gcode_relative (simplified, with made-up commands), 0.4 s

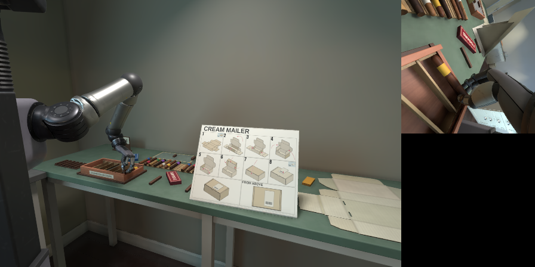R 344 -263 48, -24 14 -96, -51 -86 0, 12, tips 12 27 105, 20 51 105, 6 52 106, -8 36 48. Base. Camera -616 -473 411, 97 -14 -20, -14 -99 1

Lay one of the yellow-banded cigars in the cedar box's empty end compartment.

G91 G1 X-0.1 Y0.0 Z-1.5 A0.0 B0.0 C0.0 S20.7
M100 (thumb) 0.2 -7.2 0.5
M100 (index) 0.5 6.0 0.6
M100 (middle) 0.0 6.1 0.2
M100 (ring) 0.0 -1.8 -0.1
